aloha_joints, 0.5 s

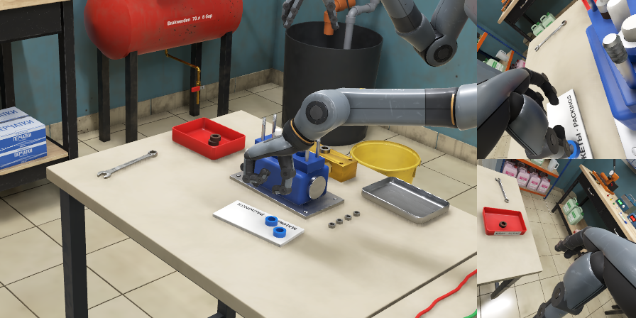R joints 9 10 -18 135 -1 -106 22, 480 -174 263, 0 0 -100, 100 0 0, 96, tips 17 -13 122, 29 106 123, 6 107 125, -18 107 121. L joints 14 60 -34 98 47 -40 6, 583 347 61, 5 11 -99, -91 42 0, 18, tips 17 -23 107, 26 -70 109, 6 -44 75, -13 -40 67. Torso joints 739. Base. Camera 634 1745 787, 0 -90 -43, -100 -3 5
[0.239, 1.053, -0.597, 1.703, 0.829, -0.705, 0.110, 0.19, 0.017, -0.023, 0.107, 0.026, -0.070, 0.109, 0.006, -0.044, 0.075, -0.013, -0.040, 0.067, 0.164, 0.167, -0.306, 2.356, -0.026, -1.851, 0.381, 1.00, 0.017, -0.013, 0.122, 0.029, 0.106, 0.123, 0.006, 0.107, 0.125, -0.018, 0.107, 0.121, 0.739, 0.000, 0.000, 0.000]

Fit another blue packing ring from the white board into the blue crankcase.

[0.208, 1.064, -0.619, 1.611, 0.899, -0.598, -0.015, 0.19, 0.017, -0.022, 0.107, 0.026, -0.070, 0.109, 0.006, -0.044, 0.075, -0.013, -0.040, 0.067, 0.163, 0.168, -0.306, 2.357, -0.026, -1.851, 0.381, 1.00, 0.017, -0.013, 0.122, 0.029, 0.106, 0.124, 0.006, 0.107, 0.125, -0.018, 0.107, 0.121, 0.739, 0.000, 0.000, 0.000]
